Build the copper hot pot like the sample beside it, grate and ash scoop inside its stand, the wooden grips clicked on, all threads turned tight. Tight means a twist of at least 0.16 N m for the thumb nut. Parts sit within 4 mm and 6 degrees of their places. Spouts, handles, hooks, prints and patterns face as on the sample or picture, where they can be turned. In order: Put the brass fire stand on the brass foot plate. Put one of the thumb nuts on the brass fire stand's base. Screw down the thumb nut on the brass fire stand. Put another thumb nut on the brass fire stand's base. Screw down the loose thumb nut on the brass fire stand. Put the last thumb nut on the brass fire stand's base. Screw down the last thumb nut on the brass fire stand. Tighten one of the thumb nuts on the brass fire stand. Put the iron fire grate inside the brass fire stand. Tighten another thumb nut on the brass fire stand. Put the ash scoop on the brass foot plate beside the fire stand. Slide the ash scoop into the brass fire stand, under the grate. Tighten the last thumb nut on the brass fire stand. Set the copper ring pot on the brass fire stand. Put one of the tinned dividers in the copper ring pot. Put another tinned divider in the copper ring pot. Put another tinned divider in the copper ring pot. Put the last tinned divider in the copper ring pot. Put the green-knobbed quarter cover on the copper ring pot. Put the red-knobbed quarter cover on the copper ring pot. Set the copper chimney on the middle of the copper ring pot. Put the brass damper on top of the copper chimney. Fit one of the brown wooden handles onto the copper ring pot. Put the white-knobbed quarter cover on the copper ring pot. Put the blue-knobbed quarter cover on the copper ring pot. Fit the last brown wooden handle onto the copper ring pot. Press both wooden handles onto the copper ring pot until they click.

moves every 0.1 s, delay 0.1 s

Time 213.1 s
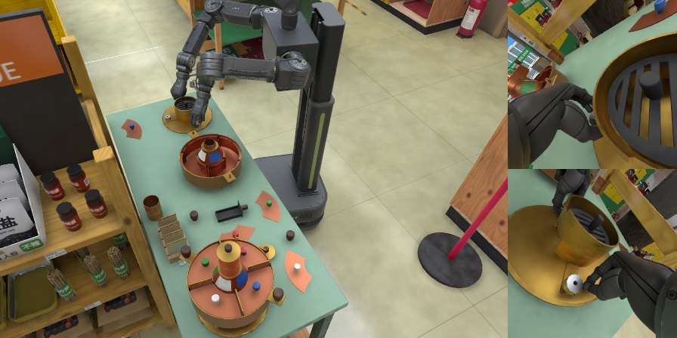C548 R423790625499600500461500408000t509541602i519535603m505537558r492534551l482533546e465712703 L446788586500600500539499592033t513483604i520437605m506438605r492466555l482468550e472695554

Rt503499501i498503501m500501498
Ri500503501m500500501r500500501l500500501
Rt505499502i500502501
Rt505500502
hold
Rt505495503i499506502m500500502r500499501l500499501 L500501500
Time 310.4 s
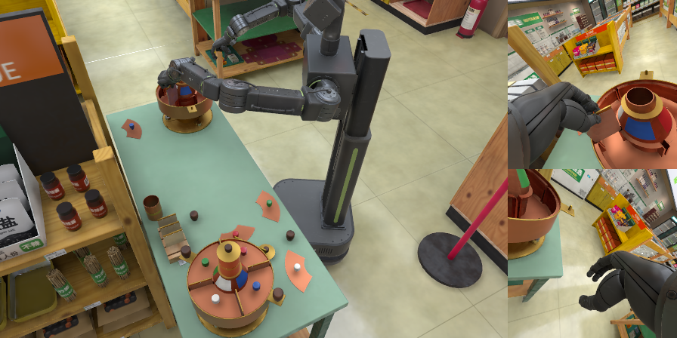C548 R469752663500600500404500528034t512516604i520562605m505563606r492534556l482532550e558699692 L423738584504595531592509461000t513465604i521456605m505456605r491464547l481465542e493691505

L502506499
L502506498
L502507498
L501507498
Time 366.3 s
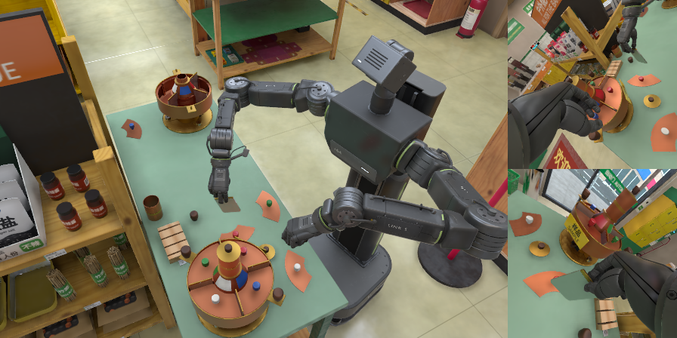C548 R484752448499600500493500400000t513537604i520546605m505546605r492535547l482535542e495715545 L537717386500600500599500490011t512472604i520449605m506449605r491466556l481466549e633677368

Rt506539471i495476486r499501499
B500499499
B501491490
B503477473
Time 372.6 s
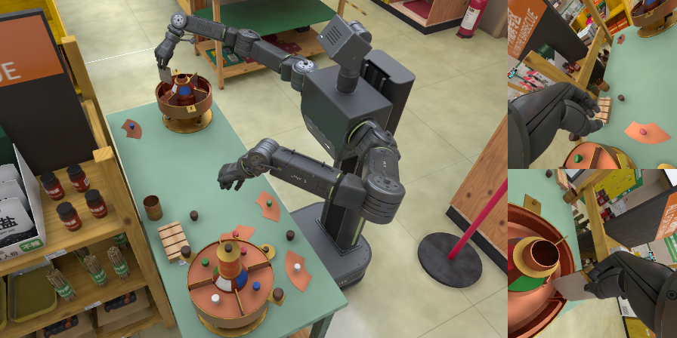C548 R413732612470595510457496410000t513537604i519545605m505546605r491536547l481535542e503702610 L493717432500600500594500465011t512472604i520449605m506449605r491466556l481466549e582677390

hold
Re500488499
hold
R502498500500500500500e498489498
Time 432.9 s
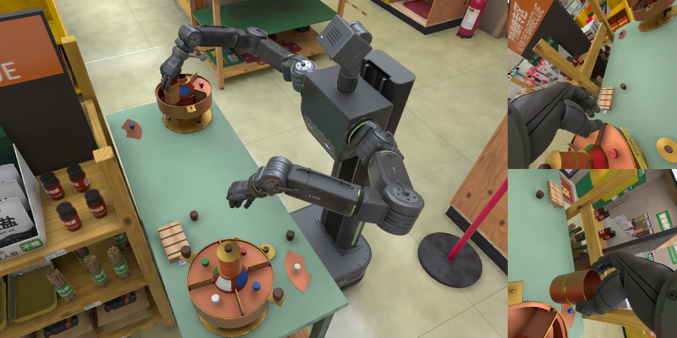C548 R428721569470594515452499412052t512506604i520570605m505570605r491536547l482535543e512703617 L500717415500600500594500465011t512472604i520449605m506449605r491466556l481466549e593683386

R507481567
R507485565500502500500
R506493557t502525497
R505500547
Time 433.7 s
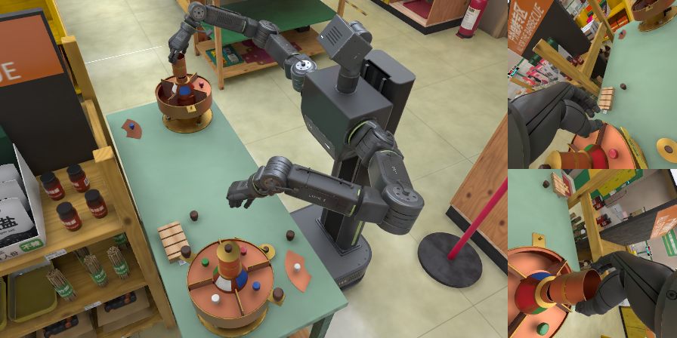C548 R431717604470594517450499414052t512506605i520570605m505570605r491536547l482535543e523700623 L500717416500600500594500465011t512472604i520449605m506449605r491466556l481466549e593683386

R502501500
hold
hold
hold
hold
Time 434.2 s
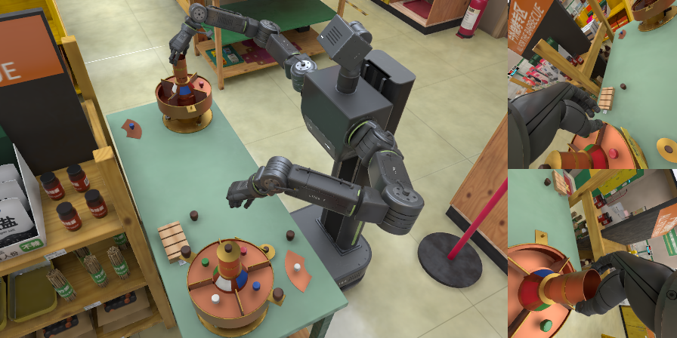C548 R431718604470594517449500414052t512506605i520570605m505570605r491536547l482535543e523700623 L500717416500600500594500465011t512472604i520449605m506449605r491466556l481466549e593682386

R502498499
R502498497
hold
R502498497
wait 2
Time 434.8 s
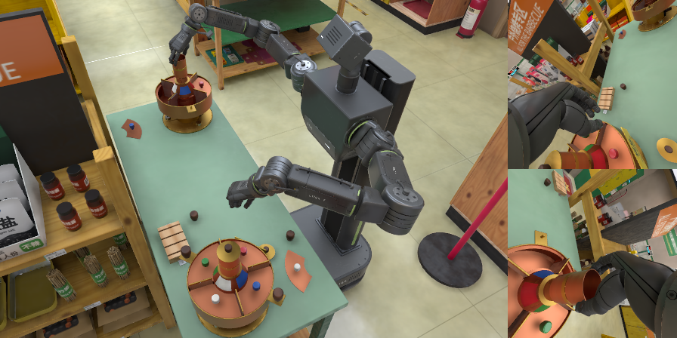C548 R431718603470594517449500414052t512506605i520570605m505570605r491536547l482535543e523700623 L500717416500600500594500465011t512472604i520449605m506449605r491466556l481466549e593682386

hold
R502499500
R502500501499500499500
R502501502499500498500
R502503501
R502505500
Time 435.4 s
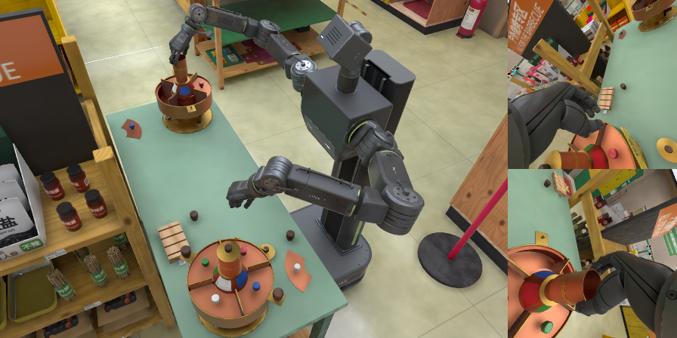C548 R432718604472594516449500414052t512506605i520570605m505570605r491536547l482535543e523700623 L500717416500600500594500465011t512472604i520449605m506449605r491466556l481466549e593682386

R502506500
R502506500
R501506500
R502506499
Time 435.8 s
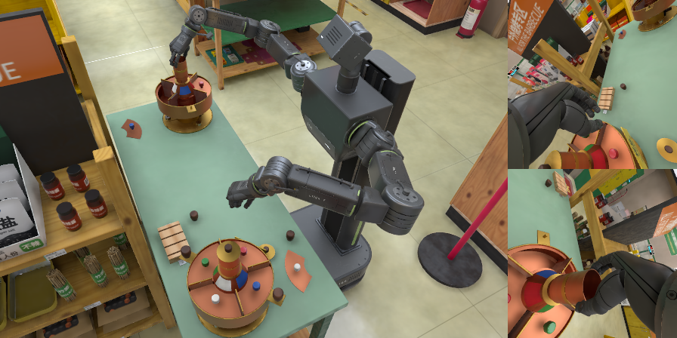C548 R432720604472595516449500414052t512506605i520570605m505570605r491536547l482535543e523700624 L500717416500600500594500465011t512472604i520449605m506449605r491466556l481466549e593682386

R502506499
R502506500
R501506500
R501506500
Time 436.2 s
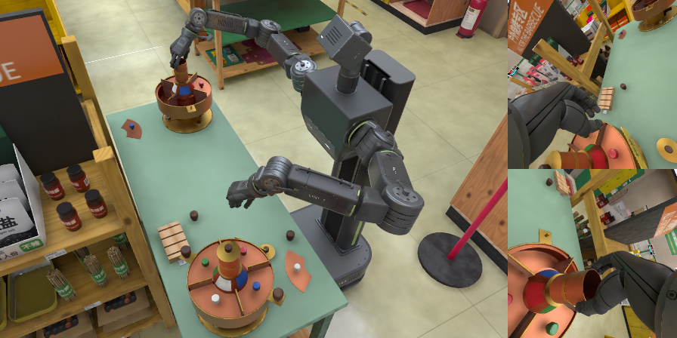C548 R432723604472595516449500414052t512506605i520570605m505570605r491536547l482535543e524700624 L500717416500600500594500465011t512472604i520449605m506449605r491466556l481466549e593682386

R501505499
R502503499
hold
hold
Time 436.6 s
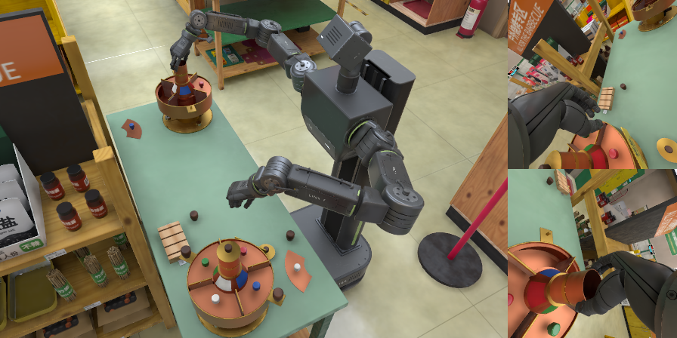C548 R432725604472595516449500414052t512506605i520570605m505570605r491536547l482535543e525700624 L500717416500600500594500465011t512472604i520449605m506449605r491466556l481466549e593682386

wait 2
R501500500t501514499i499492499m500494499
Rt500501500i500499500m500499500
Rt500499500i500501500m500501500
Rt500499500i500502500m500502500
Rt500499500i500502500m500502500
Rt500498500i500503500m500503500
Rt500496500i500505500m500506500r500499502l500500501
Rt500498500m500505500r500498505l500498504
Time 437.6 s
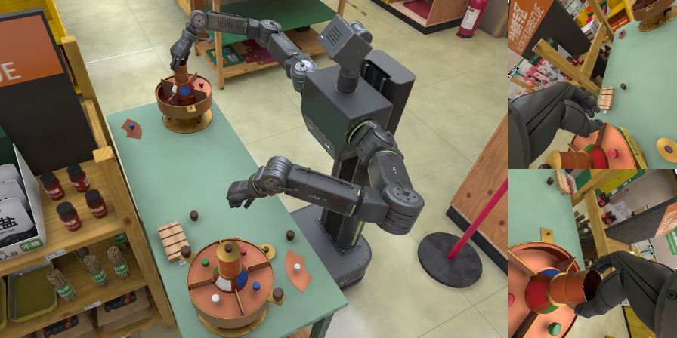C548 R432725604472595516449500414058t512502604i520573605m505573605r491536547l482535543e525700624 L500717415500600500594500465011t512472604i520449605m506449605r491466556l481466549e593683386

Rr500500504l500499503
Rr500500502l501499504
Rr500500502l500500502
hold
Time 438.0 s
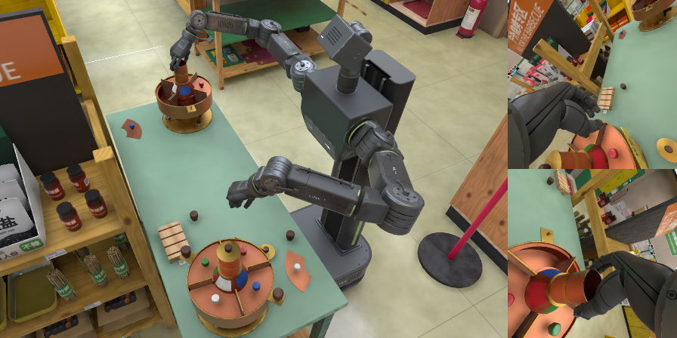C548 R432725604472595516449500414064t512500604i520577605m505578605r491535551l482534547e525700624 L500717415500600500594500465011t512472604i520449605m506449605r491466556l481466549e593682386

Rr500500502l500500501
hold
Rr500500502l501500501
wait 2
R501494500l500499501
R501488500r500499501
R501480500
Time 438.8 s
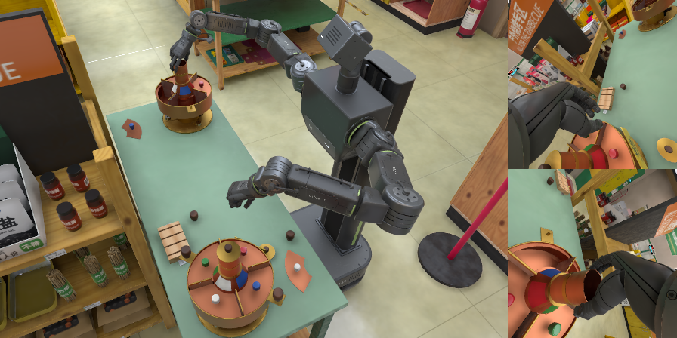C548 R432724604472595516449500414064t512500604i520577605m505578605r491534555l482533550e524700624 L500717415500600500594500465011t512472604i520449605m506449605r491466556l481466549e593682386

R501475500
R502476500
R502480499
R502487499
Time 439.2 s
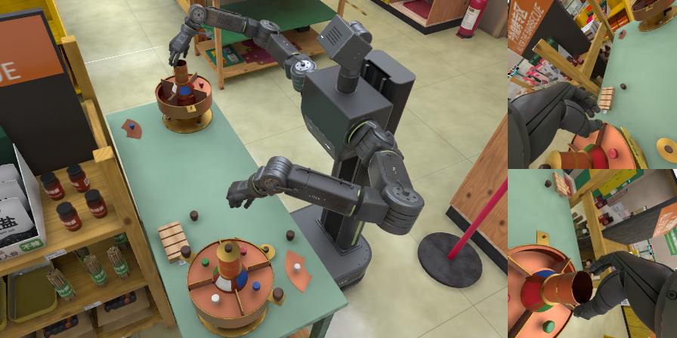C548 R432717604472595516450500414064t512500604i520577605m505578605r491533556l482533550e522700623 L500717415500600500594500465011t512472604i520449605m506449605r491466556l481466549e593682386

hold
hold
hold
hold
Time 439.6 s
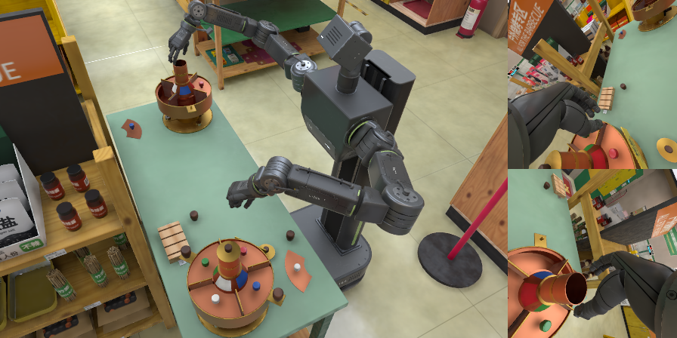C548 R432715604472595516449500414064t512500604i520577605m505578605r491533556l482533550e522700623 L500717415500600500594500465011t512472604i520449605m506449605r491466556l481466549e593682386

R503495495t501505500i499495500m500495500
R506491489500499500500t501511500i499489500m500489500
R513491475499498499500t500512500i500488500m500488500
R521496462499497498500t500512500i500488500m500488500
R528504449499496498500t500509500i500495500m500495500e510500506
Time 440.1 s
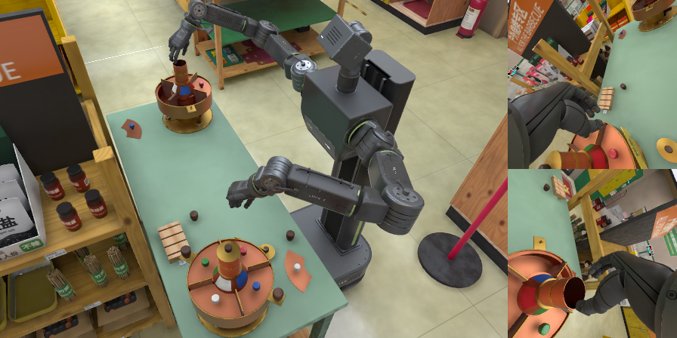C548 R433713599472595516450500413042t513511605i520566605m505566605r491533556l482533550e522700623 L500717416500600500594500465011t512472604i520449605m506449605r491466556l481466549e593682386

R532510441499496497500t500503500i500496500m500495500e510502506
R533515436498495497500t500503500
R534518435498495497500t500504499i500496499m500497499
R534521435498495497500t500501500i500499500m500499500
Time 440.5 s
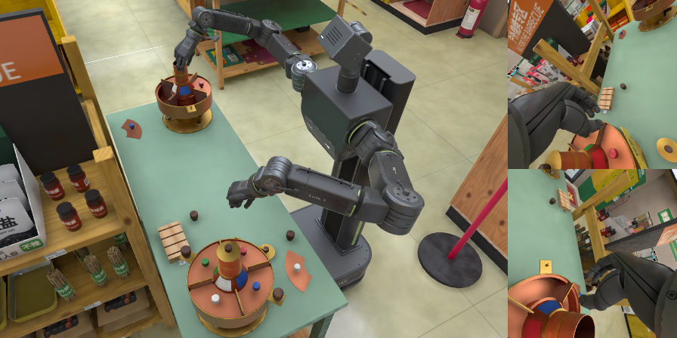C548 R441715583474595514454500411031t513517605i520561605m505561605r491533556l482533550e525700624 L500717415500600500594500465011t512472604i520449605m506449605r491466556l481466549e593682386

R534522435498495496500
R534523436497495496500t500499500
R534523436497495496500
R533524436498495497500
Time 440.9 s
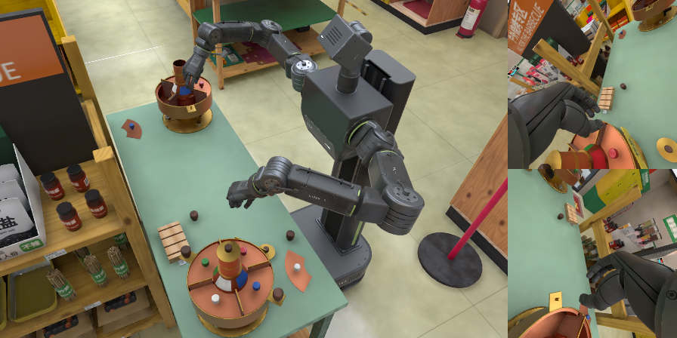C548 R451722562477597511458501409029t513518604i520560605m505560605r491533556l482533550e524700624 L500717415500600500594500465011t512472604i520449605m506449605r491466556l481466549e593682386

R533524436498495497500
R533524436498495497500
R533524437498495496500
R534524437498495496500
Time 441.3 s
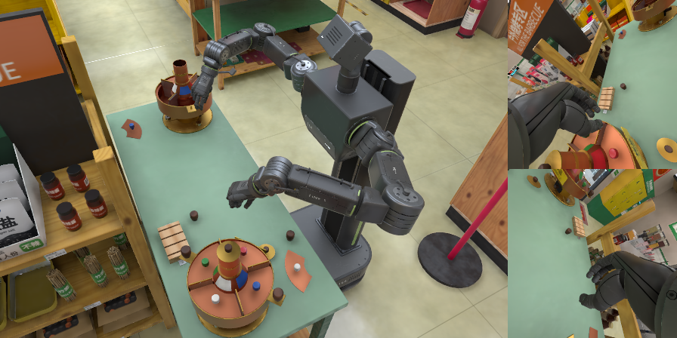C548 R461730542479597509463500407029t513518604i520560605m505560605r491533556l482533550e517702620 L500717415500600500594500465011t512472604i520449605m506449605r491466556l481466549e593682386

R533524437498495497500
R533524437498495497500e459514463
R533524437498495497500e459516458
R533523437498495497500
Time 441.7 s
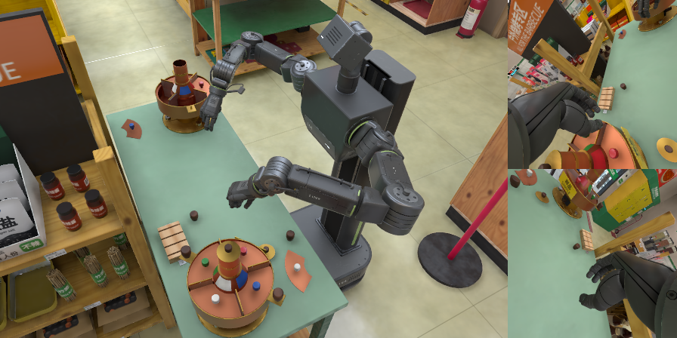C548 R472739518483598506469500405029t513518604i520560605m505560605r491533556l482533550e502708608 L500717415500600500594500465011t512472604i520449605m506449605r491466556l481466549e593683386

R533524437498495497500
R533524437498495497500
R533524437499495497500
R533524437499495497500
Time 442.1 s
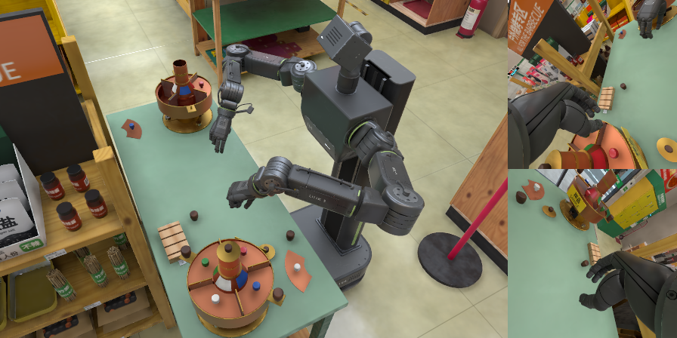C548 R481746500486599504473500404029t513518604i520560605m505560605r491533556l482533550e492713595 L500717415500600500594500465011t512472604i520449605m506449605r491466556l481466549e593683386

R533524437499495497500
R533524437498495497500e485521433
R533524438498495497500
R532524438499495497500
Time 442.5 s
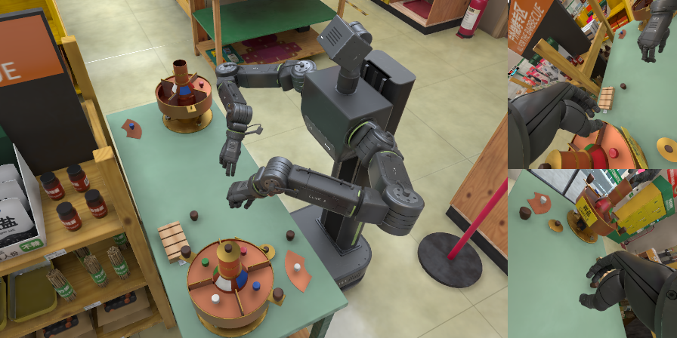C548 R492755477490599503480500402029t513518604i520560605m505560605r491533556l482533550e483722568 L500717415500600500594500465011t512472604i520449605m506449605r491466556l481466549e593682386

R532524438499495497500
R532525438499495497500
R532525438499495497500
R532526439499495497500
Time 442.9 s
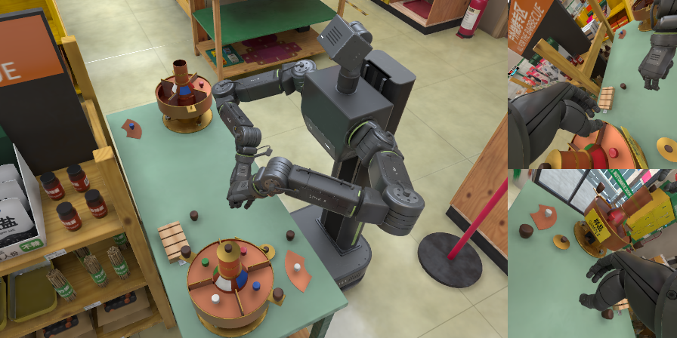C548 R502763456494600502485501401029t513518604i520560605m505560605r491533556l482533550e484729547 L500717415500600500594500465011t512472604i520449605m506449605r491466556l481466549e593682386

R531526439499496497500e519515440
R530527441498496497500e522513443
R528526443498496497500
R525524450499496498500
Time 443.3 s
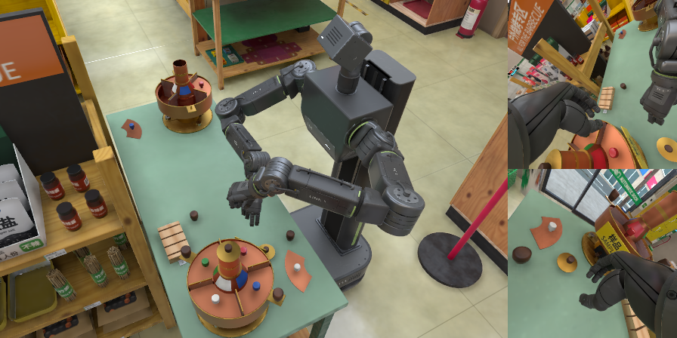C548 R511771439497600501489501401029t513518604i520560605m505560605r491533556l482533550e488732532 L501717415500600500594500465011t512472604i520449605m506449605r491466556l481466549e593682386

R521522459499497498500
R515519471499498499500
R509515482
R504509491499499500500
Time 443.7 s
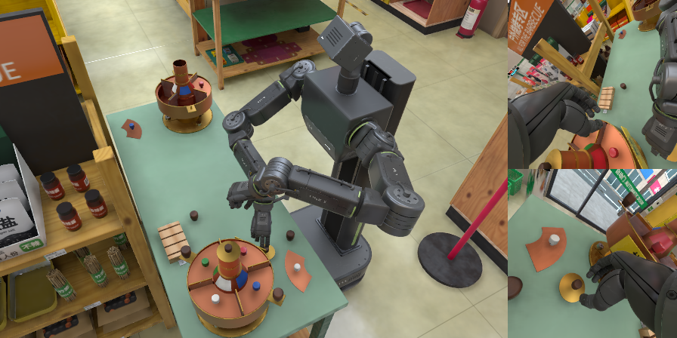C548 R519778424499600501493501400029t513518604i520560605m505560605r491533556l482533550e496736518 L501717415500600500594500465011t512472604i520449605m506449605r491466556l481466549e593682386

hold
hold
R500500501
hold
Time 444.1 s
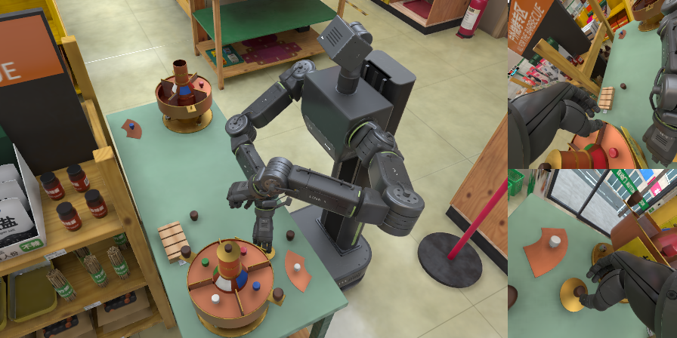C548 R520781421499600500494500400029t513518604i520560605m505560605r491533556l482533550e498737516 L500717415500600500594500465011t512472604i520449605m506449605r491466556l481466549e593682386

hold
hold
hold
R499499502
R499500503
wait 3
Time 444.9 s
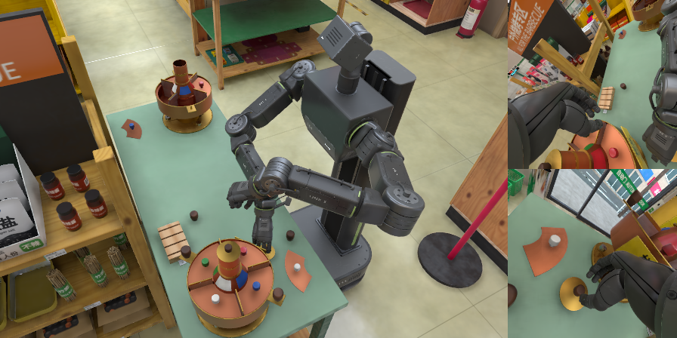C548 R519781421499600500494500400029t513518604i520560605m505560605r491533556l482533550e498737516 L501717415500600500594500465011t512472604i520449605m506449605r491466556l481466549e593682386

R500502501
R500506501
R500512501500500499500
R501515501
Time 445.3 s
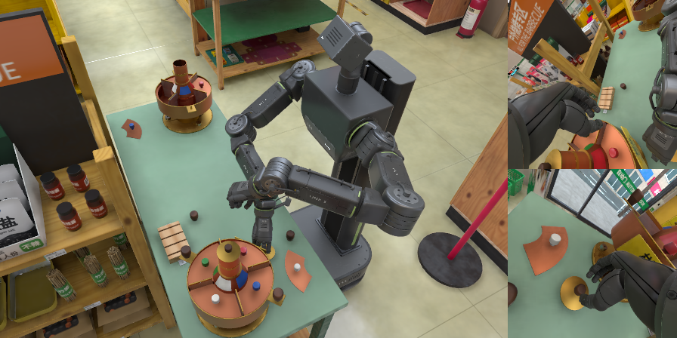C548 R519782421499600500494500400029t513518604i520560605m505560605r491533556l482533550e498737517 L501717415500600500594500465011t512472604i520449605m506449605r491466556l481466549e593682386

R501515501
R501511501
R501506501
hold
